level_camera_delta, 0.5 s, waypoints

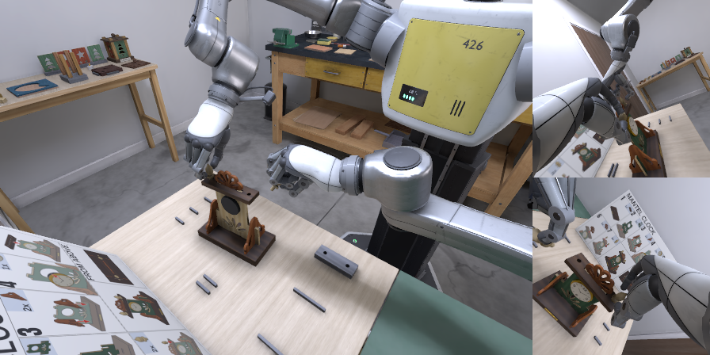R -134 348 472, -22 97 -1, -36 -9 -93, 15, tips 16 29 122, 18 73 124, 7 47 80, -11 44 71. L 14 346 427, -54 78 31, 75 61 -25, 3, tips 17 -36 122, 21 -62 123, 7 -49 68, -11 -47 60. Base. Camera 539, -1 61 79, 100 2 0

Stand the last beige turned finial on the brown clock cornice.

R500500500500500500501t500500500i500500500m500500500r500500500 L482485495525466486498t503481492i502519489m500500500r500500500 B500500500
